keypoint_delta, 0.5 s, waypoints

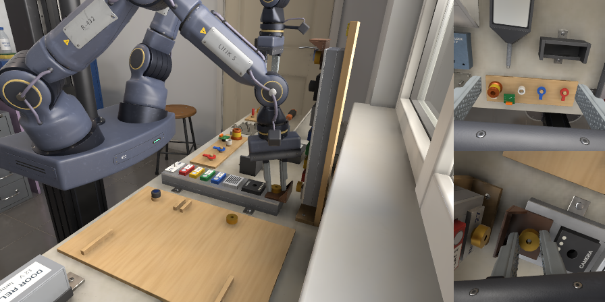R 124 341 589, 13 99 -7, -99 13 1, 23. L 127 146 876, 0 100 0, -43 0 -90, 110. Base. Camera 1149, 1 40 92, 100 -3 0

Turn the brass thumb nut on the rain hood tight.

R500501500509498501489501500 L500500500 B500500500
